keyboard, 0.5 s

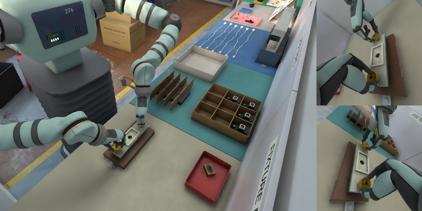R -126 587 372, -1 100 0, 89 1 45, 11, tips 11 22 104, 13 55 105, 6 36 57. L -50 588 491, 1 100 1, -5 -1 100, 10, tips 13 -24 104, 13 -57 105, 6 -37 59. Base. Camera 657, 2 71 71, 100 -3 0

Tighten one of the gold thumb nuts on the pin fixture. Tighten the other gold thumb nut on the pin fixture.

R> e48 x11 thumb 0 -5 1 index -1 5 2 middle 0 0 -3 L> d1 r1 s2 e48 x10 thumb -1 4 1 index 0 -5 1 middle 0 0 -3
